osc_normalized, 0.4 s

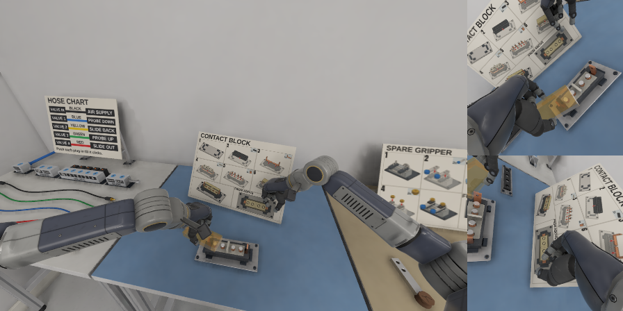R 560 -149 103, 0 0 -100, 71 71 0, 8, tips 15 30 125, 15 63 126, 7 44 74, -10 40 66, -21 39 59. L 463 85 97, -1 0 -100, -88 47 1, 26, tips 15 -18 124, 15 -72 125, 6 -45 63, -10 -43 56, -22 -42 51. Base. Camera 124 -2 578, 86 -2 -52, -3 -100 0

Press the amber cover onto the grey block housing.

[0.001, -0.007, -0.002, 0.000, 0.000, 0.000, 0.83, 0.000, 0.000, 0.000, 0.000, 0.000, 0.000, 0.000, 0.000, 0.000, 0.000, 0.000, 0.000, 0.000, 0.000, 0.000, -0.043, -0.433, -0.050, 0.003, -0.003, 0.381, 0.78, 0.000, 0.000, 0.000, 0.000, 0.000, 0.000, 0.000, 0.000, 0.000, 0.000, 0.000, 0.000, 0.000, 0.000, 0.000, 0.000, 0.000, 0.000]
